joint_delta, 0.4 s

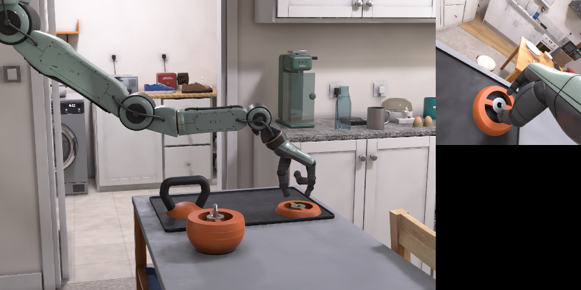R joints -3 48 46 3 -56 -5, 869 70 68, 0 0 -100, 99 12 0, 26, tips 20 25 149, 20 88 150, 8 52 89, -13 48 79. Torso joints 706. Camera 654 -1639 529, -1 98 -18, 100 1 0

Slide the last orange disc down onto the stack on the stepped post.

R499500492500514501501t500500500i501500500m500500500r500500500
